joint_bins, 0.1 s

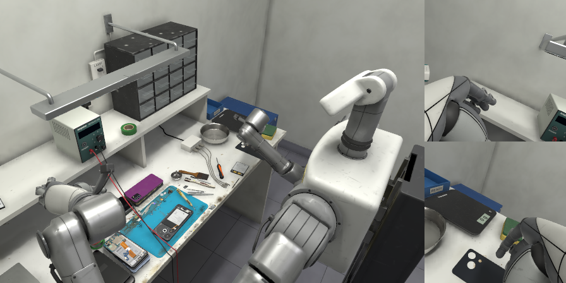R joints 12 17 -4 119 -24 -115 82, 521 -422 91, 24 -1 -97, 10 -99 4, 40, tips 13 12 129, 16 89 130, 7 47 80, -11 44 71. L joints 12 63 28 114 -111 70 -111, 575 404 396, 52 -64 -57, -81 -59 -8, 104, tips 9 10 133, 25 -112 135, 7 -113 135, -11 -113 131. Torso joints 689. Camera -2 705 964, 44 -68 -59, -82 -57 5

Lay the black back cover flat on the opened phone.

130 126 138 121 127 131 121 98 128 128 128 128 128 128 128 128 128 128 128 128 128 128 128 128 128 128 128 255 128 128 128 128 128 128 128 128 128 128 128 128 128
